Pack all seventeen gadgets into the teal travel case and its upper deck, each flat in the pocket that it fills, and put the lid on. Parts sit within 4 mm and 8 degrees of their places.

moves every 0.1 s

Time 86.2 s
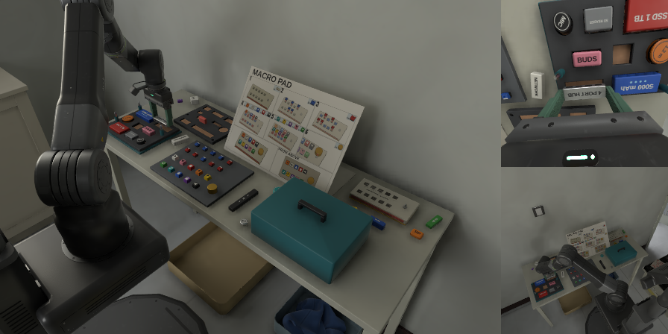C539 R413680547500600500426500567079e400556482

hold
hold
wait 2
R501499498
R501499497
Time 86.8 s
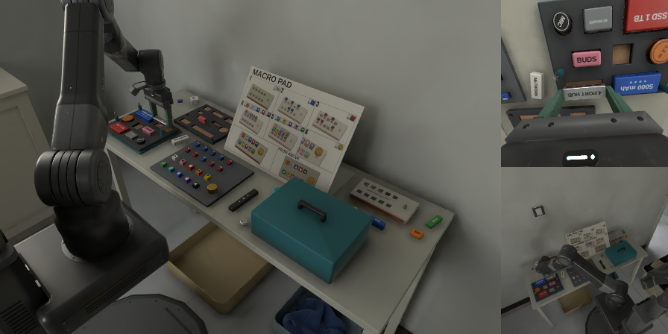C539 R413680547500600500426500567079e400556482

hold
hold
R501499499
hold
R500502499
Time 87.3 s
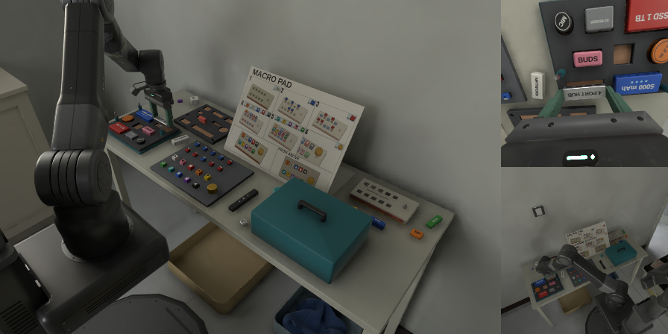C539 R413680546500600500426500567079e400556482

R500507499500499499500
R500510499
R500508499
R500505499
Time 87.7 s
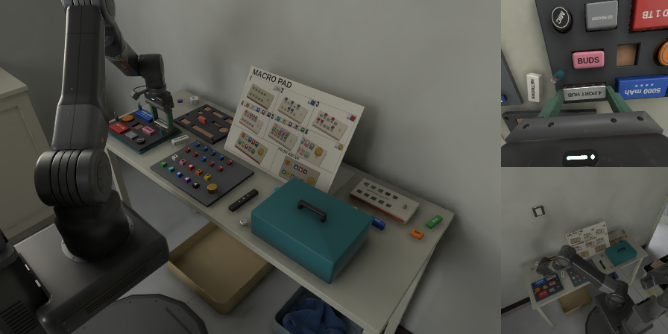C539 R413684546501600500425501566079e400558483

R500504499
R500503499
R500501499
R500500499
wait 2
R500500499500500500510
R500500499500500500507
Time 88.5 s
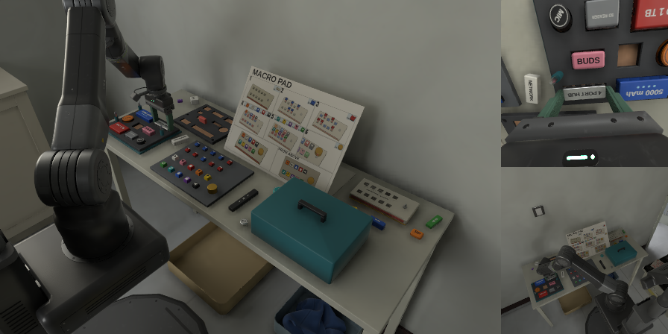C539 R413685546500600500425500566079e400559484

hold
hold
hold
hold
R500496498
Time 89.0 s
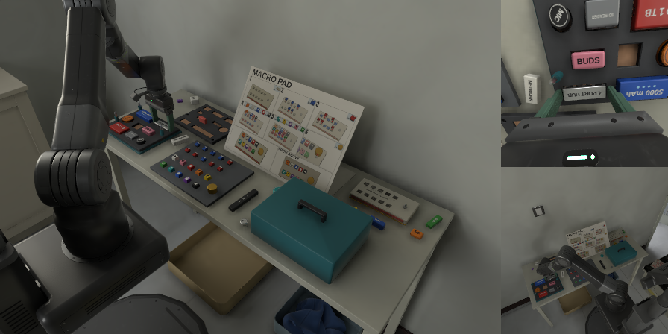C539 R413685547500600500425500566086e400559484

R500489498
R499479498
R497470497
R496466495
